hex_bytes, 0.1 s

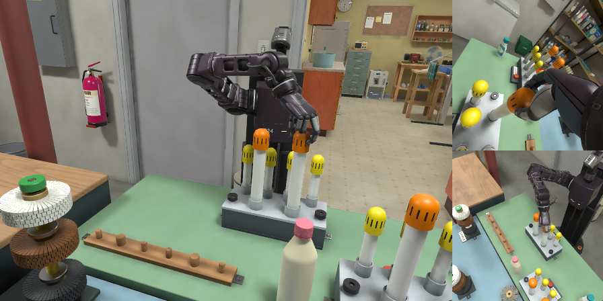R 205 252 738, 5 100 5, 69 0 -73, 38, tips 13 13 104, 20 64 106, 6 64 105, -9 36 47, -18 35 43. Base. Camera 1451, 1 37 93, 100 -3 0

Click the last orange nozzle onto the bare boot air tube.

7FD80181D800800800B89800800800800800800800800800800800800800800800800800800
